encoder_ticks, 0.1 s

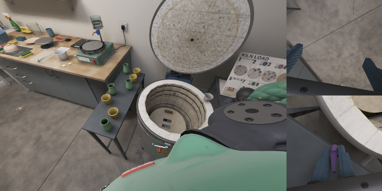R joints 50 120 -106 125 -105 37 -84, 172 -718 597, -1 0 -100, 100 5 -1, 15. L joints 149 86 -130 102 97 -108 15, 592 693 1052, 0 0 -100, 0 100 0, 110. Torso joints 803. Base. Head -30 50. Camera 120 -37 1268, 55 -32 -77, -50 -87 0
2612,3416,840,3465,848,2469,1095,15,3742,3030,572,3205,3154,819,2222,110,803,0,0,2048,1706,2617

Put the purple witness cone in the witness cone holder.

2634,3373,873,3473,837,2520,1175,11,3743,3033,572,3207,3153,818,2222,110,803,0,0,2048,1707,2617
